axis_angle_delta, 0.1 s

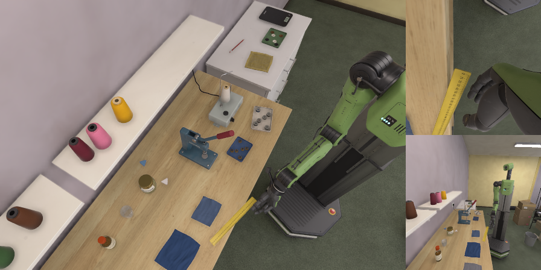R 532 -122 913, 95 -7 -29, -27 26 -93, 29, tips 15 25 124, 24 69 125, 6 69 126, -10 40 67. Camera 881 -30 2124, -29 -40 -87, -78 62 -2

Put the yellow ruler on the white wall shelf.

position: -1.2 -0.8 -2.4; rotation: -0.13 -0.98 -0.11 8.3; gripper: 3.0; thumb: 0.0 0.0 0.0; index: 0.0 0.0 0.0; middle: 0.0 0.0 0.0; ring: 0.0 0.0 -0.1
